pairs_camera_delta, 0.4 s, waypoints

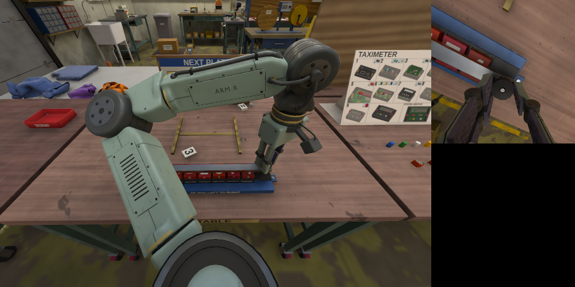R 146 49 413, 0 71 71, 87 -35 35, 30. Base. Head 0 45. Camera 419, 0 -71 -71

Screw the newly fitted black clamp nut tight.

position x=+1 y=+0 z=+0 rotation rx=-0.2 ry=+40.4 rz=+40.2 grip=-6 | base forward=+0 left=+0 turn_left=+0.0
